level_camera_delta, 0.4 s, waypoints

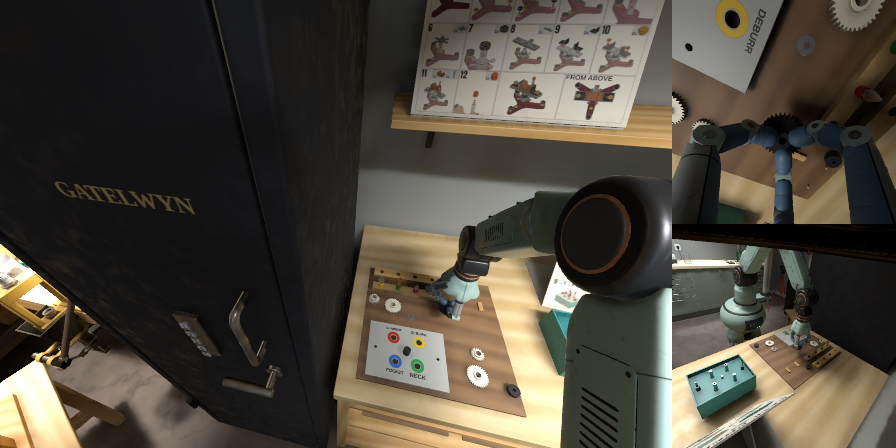R 318 641 390, 0 100 0, 24 0 97, 14, tips 0 -16 132, 12 7 133, -13 7 132. Base. Camera 1567, 0 65 76, 100 0 0

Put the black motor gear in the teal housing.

R636460459500499500486t500509495i488492490m511494491 B500500500
